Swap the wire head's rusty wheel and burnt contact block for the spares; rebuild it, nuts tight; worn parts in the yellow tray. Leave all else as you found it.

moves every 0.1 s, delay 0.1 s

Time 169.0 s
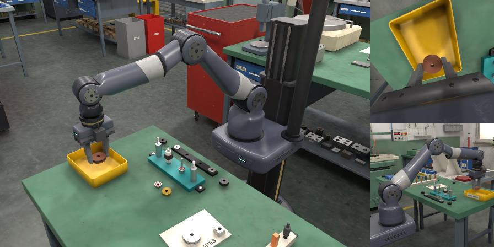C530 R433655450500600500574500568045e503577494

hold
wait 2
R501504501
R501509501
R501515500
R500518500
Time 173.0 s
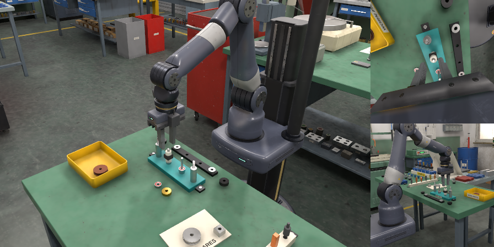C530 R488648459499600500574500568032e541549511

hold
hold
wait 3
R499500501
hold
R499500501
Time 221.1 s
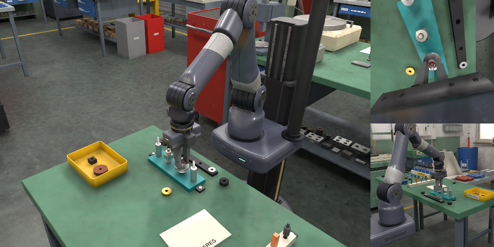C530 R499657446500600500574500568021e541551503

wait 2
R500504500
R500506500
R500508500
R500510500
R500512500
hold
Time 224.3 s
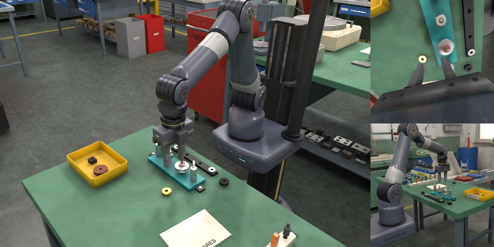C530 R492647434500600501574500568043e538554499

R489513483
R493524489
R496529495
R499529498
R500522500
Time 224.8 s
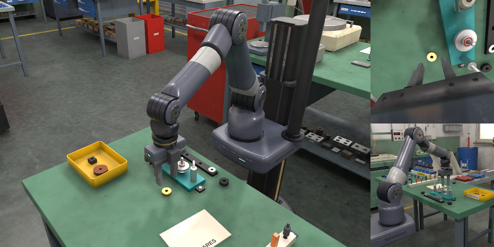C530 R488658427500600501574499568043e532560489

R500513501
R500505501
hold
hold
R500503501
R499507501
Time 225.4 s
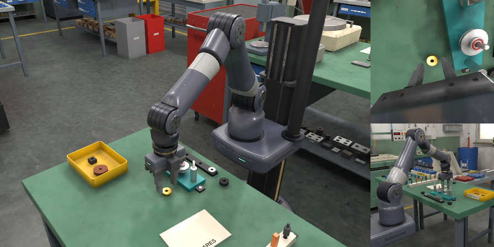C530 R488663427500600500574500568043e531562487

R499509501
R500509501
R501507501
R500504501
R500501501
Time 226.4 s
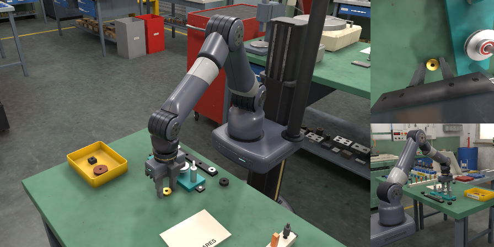C530 R488668427499600500574500568032e529564485

hold
hold
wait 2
R500493501
R500484501
R502471504
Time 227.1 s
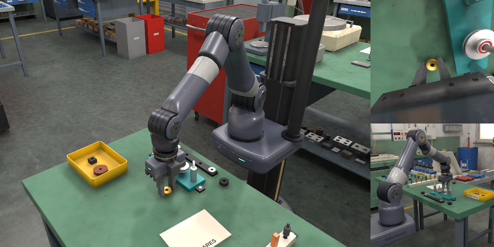C530 R488665427499600500574500568029e530563486

R505460509
R511459519
R516464528
R520476535
R521490537
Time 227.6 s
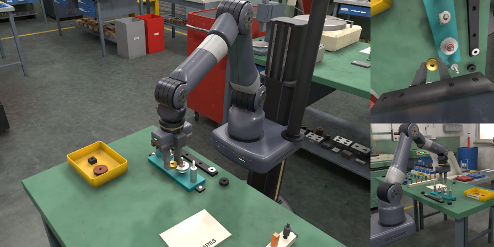C530 R493648436499600500574501568029e538554497

R516500528
R509505516
R503504506
R501501502
hold
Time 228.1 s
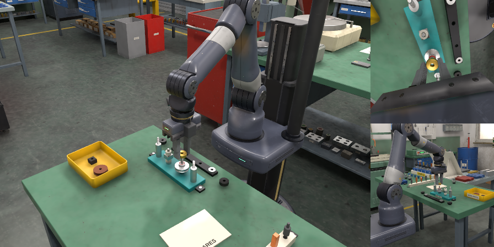C530 R499648446499600501574500568029e544549506

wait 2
R500501501
R500503501
R500504501
R500505501
R500505501
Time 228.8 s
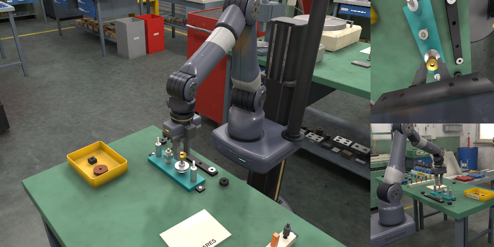C530 R499650446499600500574500568029e543550506

R500505501
R500504501
R500504500
R500505500
R500505501
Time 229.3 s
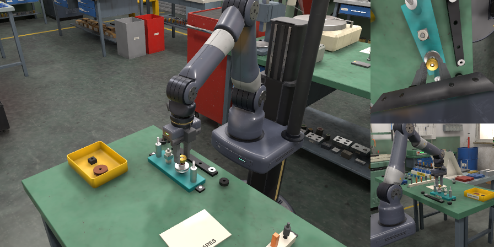C530 R499653446499600501574500568029e542550505

R500504501
R500504501
hold
hold
hold
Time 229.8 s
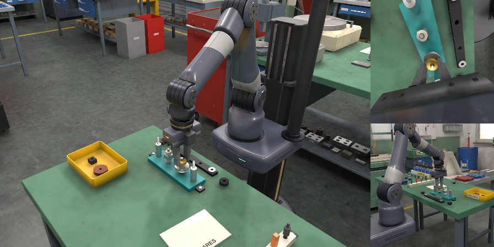C530 R499655446499600501574500568029e542551504

R500500500499500500514
hold
R500499501500500500500
hold
R500496501500500500494
R500489501
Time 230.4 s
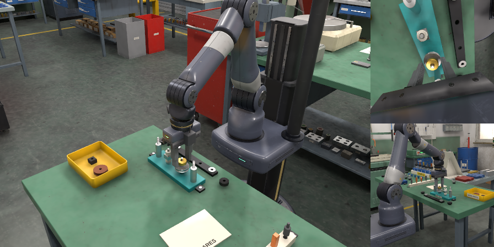C530 R499655446499600500574500568043e542550504

R503484506
R508483516
R514488528
R519497540
R519508540
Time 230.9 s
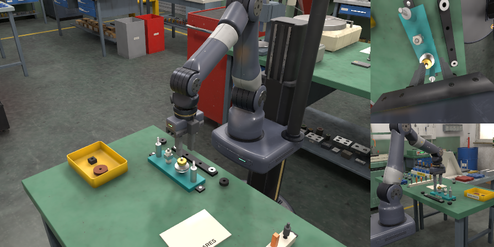C530 R502648453499600500574501568037e547547512

R515518531
R508521518
R503517508
R501510502
hold
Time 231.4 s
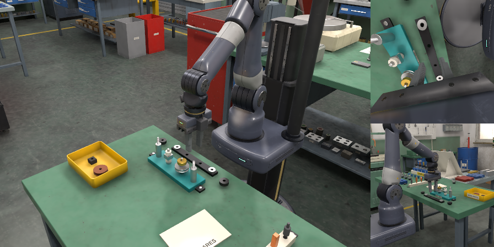C530 R508656467499600500574501568037e552546518

hold
hold
R499504500
R499510500
R499515500
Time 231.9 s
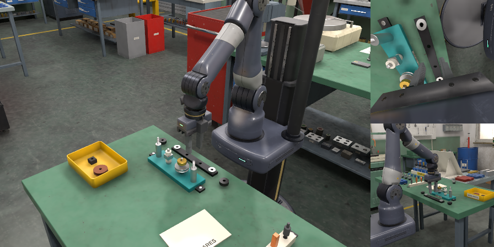C530 R508658467499600500574500568037e550546517

R500518500
R500518501
R500515501
R500510500
R500505500
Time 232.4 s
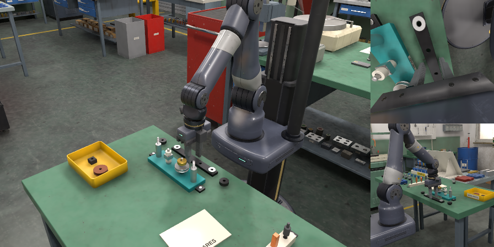C530 R508667467500600500573500568037e546548512

R500502501
hold
hold
R500500500500500500464
hold
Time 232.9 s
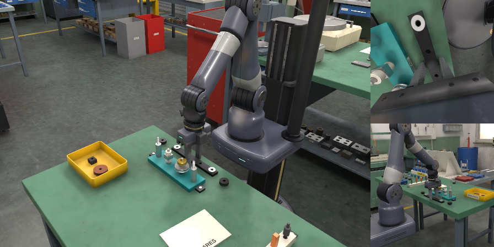C530 R508668467500600500574500568034e546548512

hold
hold
hold
hold
R500492501
R500483501
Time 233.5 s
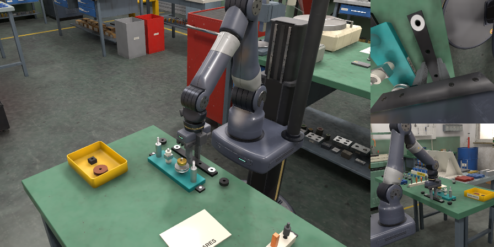C530 R508668467500600500573500568026e546548511

R498469499
R495457495
R488453490
R481457483
R474470476
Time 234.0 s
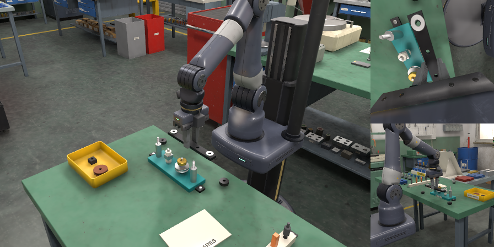C530 R504648463499600500574501568026e552545519

R471486473
R476498479
R485504488
R494504496
hold
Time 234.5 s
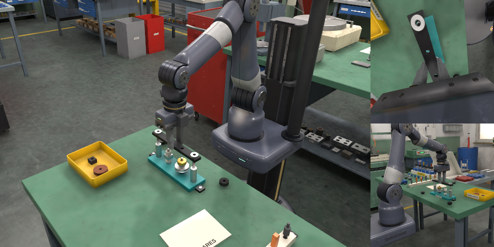C530 R493644452500600500574500568026e544548510

hold
hold
hold
R500501500
R500503500
R500504501
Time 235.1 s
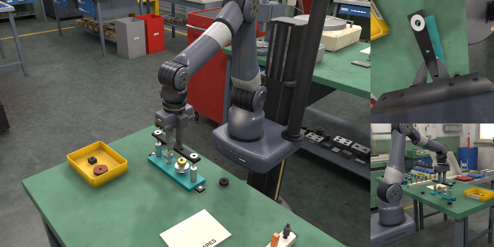C530 R493645452499600500574500568026e544548510

R500504501
R500504501
R501504501
R500505501
R500505500
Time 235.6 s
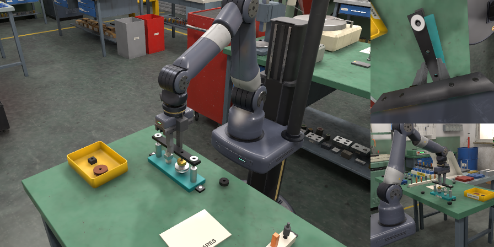C530 R493647452500600500574500568026e543549509

R500505500
R500504501
R500504501500500500500
R500504501
R500504500
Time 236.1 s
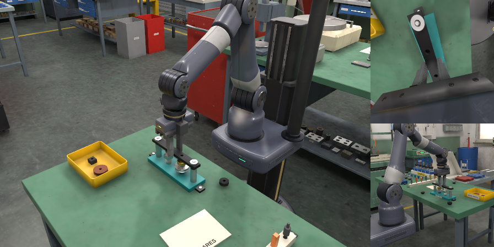C530 R493651452500600500573500568026e542549508

R500504500
hold
hold
hold
R500500501500500500510
hold
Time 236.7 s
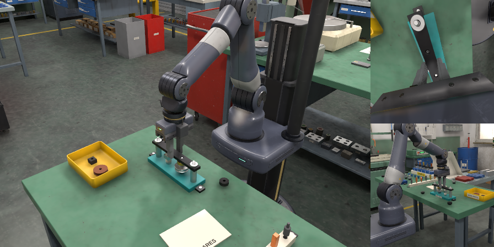C530 R493652452499600501573500568027e541550507

hold
hold
R500497501
R500491501
R503485499499500500504
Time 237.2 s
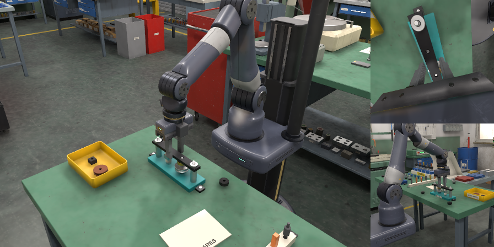C530 R493651452500600501573500568036e541550507

R507480498
R516482494
R529490489
R539496485
R543499483
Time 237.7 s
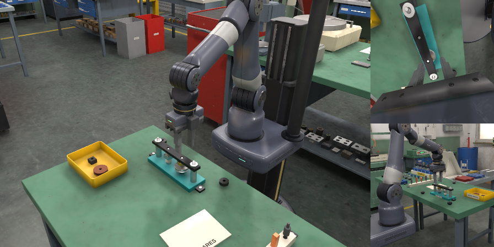C530 R505643448499600500573501568040e548547511

R545502482
R545505482
R541513484500500499500
R534524487
R524531491
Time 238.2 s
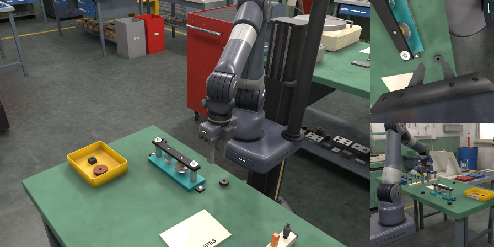C530 R526648439499600500573500568040e553547509

R513532495
R504525498
R501517500
R500508501
R500503501
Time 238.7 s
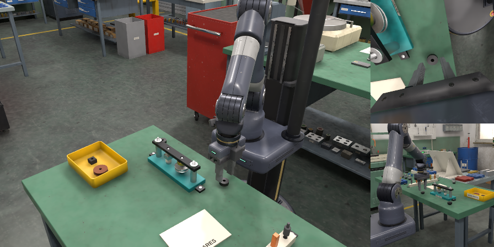C530 R532662437500600500573500568040e552550500

R500500501
hold
hold
R500504501
R500508501
R499512501
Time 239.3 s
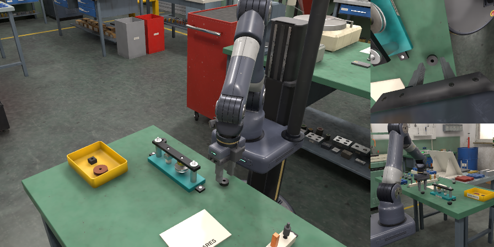C530 R532662437500600500573500568040e552550500

R499512501
R500509501
R500505501
hold
hold
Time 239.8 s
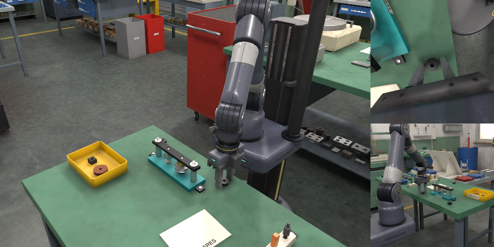C530 R532668437500600500573500568040e551551497

R500499501500500500460
hold
R500500500
hold
hold
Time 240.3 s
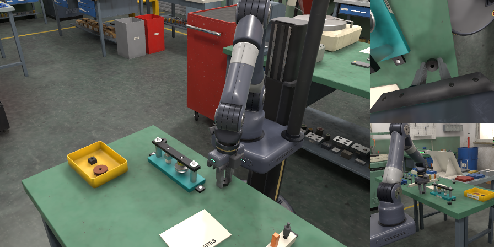C530 R532668437500600500573500568028e551552497

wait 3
R500494501500497500500
R500486501500492500500
R498475501500481500500
R496467501500469500500
R493465501500462500500
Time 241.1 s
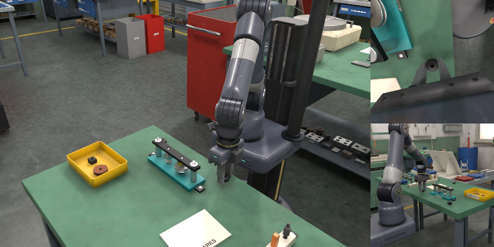C530 R531660437500600500557500582028e553549502

R490468501500460500500
R486472501500458500500
R483477500500459500500
R477480500500457500500
R473486500500458500500
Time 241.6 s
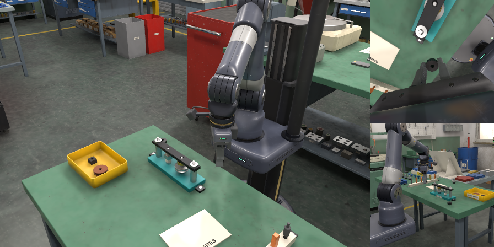C530 R524645437500600500483500599028e552548507

R468492500500459500500
R466497500499463501500
R474502501499474501500
R485505501500485500500
R494504500500493500500
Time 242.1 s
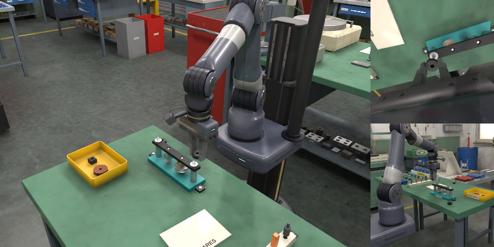C530 R509642437500600500430500572028e547549505

hold
hold
hold
R500502501
R500504501
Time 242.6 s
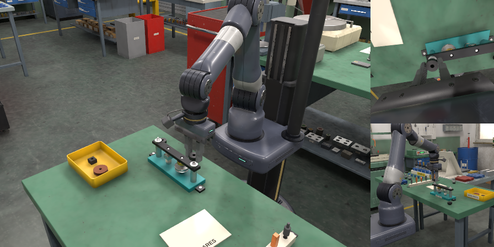C530 R508644436500600500426500567028e546550504

R500505501
R500504501
R500505501
R500505501
hold
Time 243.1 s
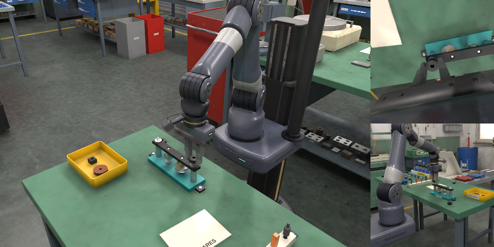C530 R508647437500600500426500567028e546550503

hold
R500502501500523500500
R500502501500546500500
R500502501500556500500
R500502501500556500500
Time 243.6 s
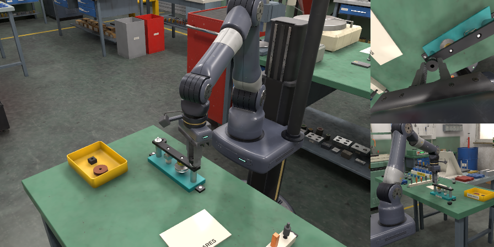C530 R508647437500600500471500596028e546550503

R500502501500556500500
R500502501500555500500
R500502501500557500500
R500502501500556500500
R500502501500556500500
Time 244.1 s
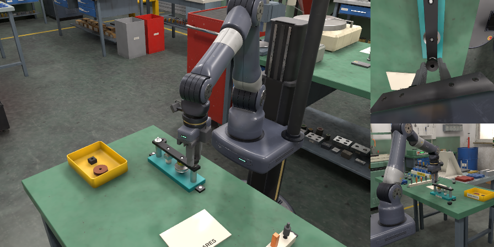C530 R508647437499600500568500573028e546550503

R500502501500556500500
R500502501500556500500
R500502501500557500500
R500502501500555500500
R500502501500555500500
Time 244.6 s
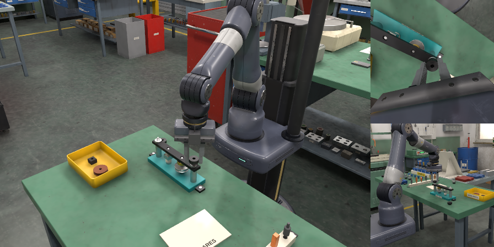C530 R508647437499600500599501486028e546550503

R500502501500556500500
R500502501500556500500
R500502501500556500500
R500502501500556500500
R500502501500555500500
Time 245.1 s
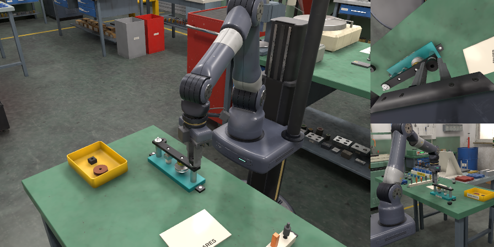C530 R508647437500600500528501404028e546550502

R500502501500556500500
R500502501500556500500
R500502501500555500500
R500502501500555500500
R500502501500556500500
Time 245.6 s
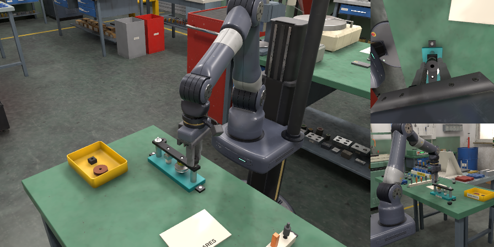C530 R508647437500600500431500427028e546550502

R500502501500556500500
R500502501500556500500
R500502501500555500500
R500502501500551500510
R500502501500533500508
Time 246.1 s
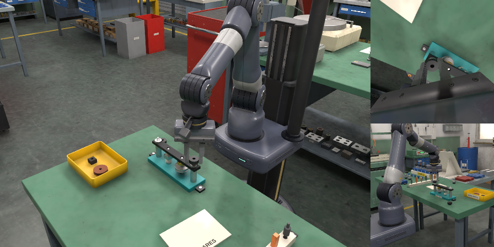C530 R508647437500600500401500512028e546550502

R500502501500512500500
hold
R500499501500496500500
R500499501500477500500
R500499501500456500500
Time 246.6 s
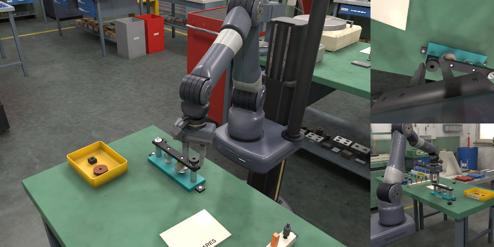C530 R508647437500600500401500516036e546550502

R500499501500447500500
R500499500500444500500
R500499500500445500500
R500499501500445500500
R500499501500445500500
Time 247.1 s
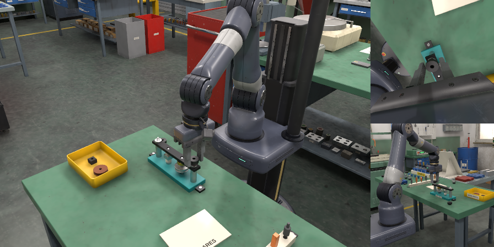C530 R508647436499600501428500431036e546550502

R500499501500445500500
R500499501500445500500
R500499501500445500500
R500499501500445500500
R500499501500444500500
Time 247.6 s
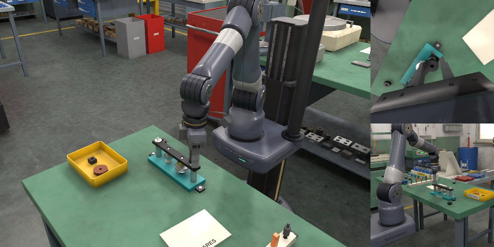C530 R508647437499600500523500403036e546550503

R500499501500445500500
R500500501500445500500
R500500501500444500500
R500500501500444500500
R500499501501446500500
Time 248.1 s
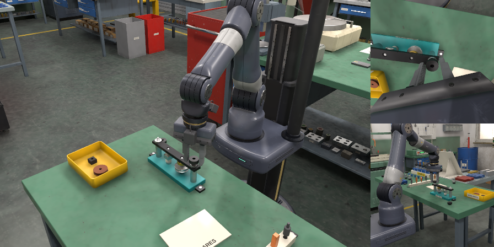C530 R508647437499600500596500472036e546550503

R500499501501446500500
R500500500500445500500
R500500501499445500500
R500499501500444500500
R500499501500445500500
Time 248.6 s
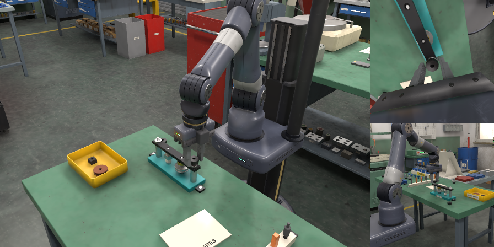C530 R508647437500600500565500576036e546550503

R500500500500444500500
R500500501500445500500
R500499501500445500500
R500499501500445500500
R500499501499445500500
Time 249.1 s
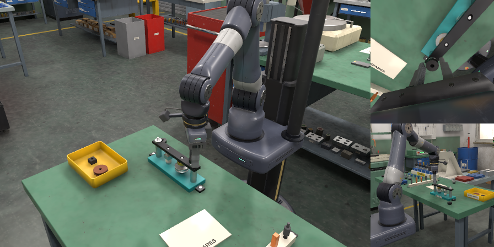C530 R508647437500600501467499595036e546550502

R500500501499448500500
R500500501500469500500
R500500501500489500500
hold
R500499501500500500464
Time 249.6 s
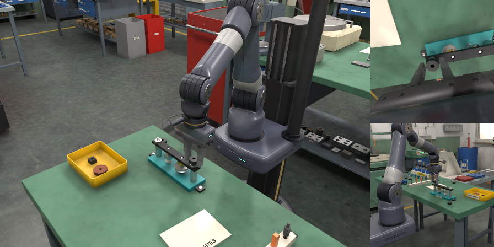C530 R508647437500600500426500567036e546550503

hold
hold
hold
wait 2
R500500501500523500500
R500500501500547500500
